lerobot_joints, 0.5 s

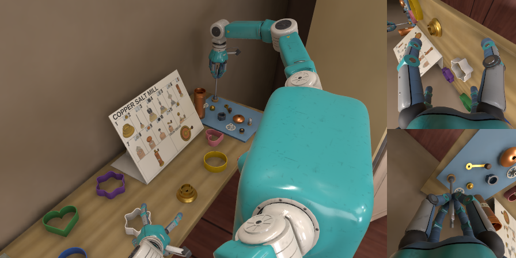R joints 68 91 -81 65 -72 78 91, 427 -657 970, 1 1 -100, 24 97 1, 6, tips 0 -9 124, 9 0 124, 0 10 124, -10 0 125. L joints 61 77 -93 135 26 -11 72, 339 144 910, 28 -77 -58, -66 28 -70, 126, tips 0 73 123, 73 0 123, 0 -73 123, -73 0 123. Torso joints 459. Base. Camera 56 627 1697, 28 -74 -62, -93 -36 1
{"right_j1.pos": 67.9, "right_j2.pos": 90.6, "right_j3.pos": -81.2, "right_j4.pos": 64.6, "right_j5.pos": -72.3, "right_j6.pos": 78.1, "right_j7.pos": 91.2, "right_grip.pos": 5, "right_thumb_x.pos": 0.0, "right_thumb_y.pos": -8.9, "right_thumb_z.pos": 123.5, "right_index_x.pos": 8.6, "right_index_y.pos": 0.0, "right_index_z.pos": 124.4, "right_middle_x.pos": 0.0, "right_middle_y.pos": 10.5, "right_middle_z.pos": 124.5, "right_ring_x.pos": -10.1, "right_ring_y.pos": 0.0, "right_ring_z.pos": 124.7, "left_j1.pos": 61.0, "left_j2.pos": 76.9, "left_j3.pos": -93.4, "left_j4.pos": 135.3, "left_j5.pos": 25.8, "left_j6.pos": -11.5, "left_j7.pos": 71.7, "left_grip.pos": 100, "left_thumb_x.pos": 0.0, "left_thumb_y.pos": 72.7, "left_thumb_z.pos": 123.1, "left_index_x.pos": 72.8, "left_index_y.pos": 0.0, "left_index_z.pos": 123.1, "left_middle_x.pos": 0.0, "left_middle_y.pos": -72.8, "left_middle_z.pos": 123.1, "left_ring_x.pos": -72.8, "left_ring_y.pos": 0.0, "left_ring_z.pos": 123.1, "t1.pos": 458.7, "forward.pos": 0.0, "left.pos": 0.0, "turn_left.pos": 0.0}

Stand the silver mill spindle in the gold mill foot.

{"right_j1.pos": 69.7, "right_j2.pos": 92.1, "right_j3.pos": -80.5, "right_j4.pos": 66.6, "right_j5.pos": -73.1, "right_j6.pos": 80.4, "right_j7.pos": 92.0, "right_grip.pos": 0, "right_thumb_x.pos": 0.0, "right_thumb_y.pos": 9.1, "right_thumb_z.pos": 113.2, "right_index_x.pos": -16.8, "right_index_y.pos": 0.0, "right_index_z.pos": 106.2, "right_middle_x.pos": 0.0, "right_middle_y.pos": -16.5, "right_middle_z.pos": 105.7, "right_ring_x.pos": 16.5, "right_ring_y.pos": 0.0, "right_ring_z.pos": 105.9, "left_j1.pos": 60.9, "left_j2.pos": 77.0, "left_j3.pos": -93.4, "left_j4.pos": 135.4, "left_j5.pos": 25.7, "left_j6.pos": -11.5, "left_j7.pos": 71.7, "left_grip.pos": 100, "left_thumb_x.pos": 0.0, "left_thumb_y.pos": 72.7, "left_thumb_z.pos": 123.1, "left_index_x.pos": 72.8, "left_index_y.pos": 0.0, "left_index_z.pos": 123.1, "left_middle_x.pos": 0.0, "left_middle_y.pos": -72.8, "left_middle_z.pos": 123.1, "left_ring_x.pos": -72.8, "left_ring_y.pos": 0.0, "left_ring_z.pos": 123.1, "t1.pos": 458.7, "forward.pos": 0.0, "left.pos": 0.0, "turn_left.pos": 0.0}
